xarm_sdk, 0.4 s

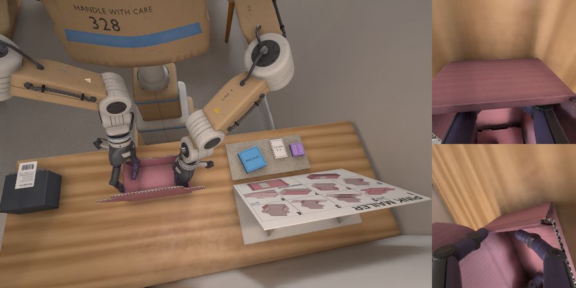R 431 -94 65, 55 -10 -83, -72 45 -53, 41, tips 0 -32 146, 0 25 146. L 436 52 17, 10 -31 -94, 100 4 9, 0, tips 0 3 144, 0 -6 144. Base. Camera 618 104 754, -37 13 -92, 16 98 7
right.set_servo_cartesian([431.4, -94.4, 65.2, -147.6, 9.7, -115.7])
right.set_gripper_position(277)
right.move_thumb(0.0, -32.5, 145.6)
right.move_index(0.0, 25.2, 145.7)
left.set_servo_cartesian([436.0, 51.6, 17.1, 174.7, 18.5, 90.7])
left.set_gripper_position(0)
left.move_thumb(0.0, 3.5, 144.0)
left.move_index(0.0, -5.6, 144.5)
base.move(0.0, 0.0, 0.0)

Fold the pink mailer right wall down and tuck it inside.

right.set_servo_cartesian([428.1, -87.0, 52.8, -150.4, 6.7, -114.0])
right.set_gripper_position(307)
right.move_thumb(0.0, -30.2, 146.6)
right.move_index(0.0, 31.1, 146.5)
left.set_servo_cartesian([433.3, 53.8, 5.1, 175.2, 17.9, 90.9])
left.move_thumb(0.0, -24.8, 124.6)
left.move_index(0.0, 35.4, 113.8)
